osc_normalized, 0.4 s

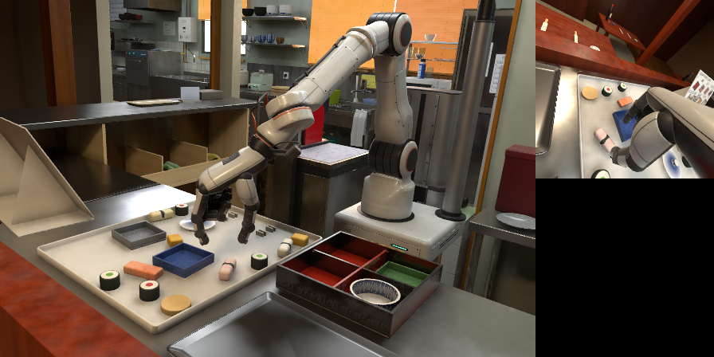R 665 -93 1018, 0 0 -100, 76 -65 0, 37, tips 22 26 177, 22 107 178, 9 62 105, -14 57 94, -30 55 85. Base. Camera 1295 524 1407, -75 -60 -28, -64 77 5

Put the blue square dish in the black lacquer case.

[0.156, -0.474, -0.083, -0.001, 0.006, 0.036, 0.44, 0.000, 0.000, 0.000, 0.000, 0.000, 0.000, 0.000, 0.000, 0.000, 0.000, 0.000, 0.000, 0.000, 0.000, 0.000, 0.000, 0.000, 0.000]
